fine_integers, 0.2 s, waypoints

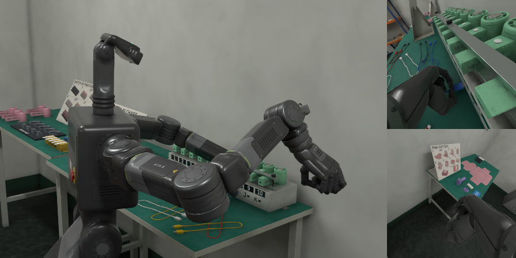R 470 -433 323, 15 26 -96, 65 -76 -10, 14, tips 17 27 106, 17 67 108, 6 44 75, -10 40 66, -22 39 60. L 553 299 19, 32 11 -94, 33 -94 0, 0, tips 18 -37 105, 21 -53 107, 7 -43 71, -10 -40 63, -21 -39 57. Base. Camera -223 -1428 776, 32 91 -25, 94 -33 1
47042,-43296,32326,-27547,-9962,-3354,1391,1736,2670,10623,1738,6739,10785,632,4383,7453,-1023,4017,6567,-2163,3891,5968,55319,29930,1941,-29961,-5140,-5212,0,1809,-3744,10519,2142,-5276,10722,652,-4325,7111,-1025,-4037,6311,-2111,-3919,5701,0,0,0

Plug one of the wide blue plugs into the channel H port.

47047,-43247,32352,-27547,-9961,-3348,1393,1734,2589,10685,1709,6791,10822,629,4312,7449,-1035,4073,6552,-2121,3909,5981,55579,29941,2054,-29974,-5115,-5256,0,1902,-4518,10127,2093,-4546,10276,653,-4327,6873,-1018,-4045,6079,-2034,-4018,5443,2,21,-2
